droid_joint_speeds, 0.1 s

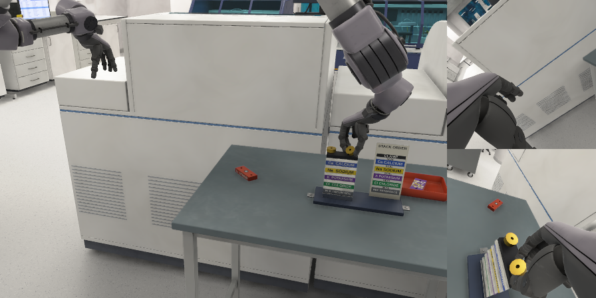R joints -11 38 87 71 -55 -61, 361 -434 176, -2 -1 -100, 70 71 -2, 17, tips 15 31 124, 22 65 126, 5 60 124, -12 43 55, -28 40 51. L joints -21 45 126 25 -62 28, 397 395 360, 0 0 -100, -100 0 0, 96, tips 15 12 123, 26 -105 124, 5 -106 125, -16 -106 122, -40 -102 103. Torso joints 789. Base. Camera -785 -368 628, 89 26 -38, 27 -96 -1

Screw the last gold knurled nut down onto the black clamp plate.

[-0.35, -0.47, 0.38, -2.01, 0.77, 2.69, 0.98, 0.000, 0.000, 0.000, 0.000, -0.016, -0.001, 0.000, 0.000, 0.000, 0.000, 0.000, 0.000, 0.000, 0.000, 0.000, 0.00, 0.00, 0.00, 0.00, 0.00, 0.00, 0.00, 0.000, 0.000, 0.000, 0.000, 0.000, 0.000, 0.000, 0.000, 0.000, 0.000, 0.000, 0.000, 0.000, 0.000, 0.000, 0.000, 0.000, 0.000, 0.00]
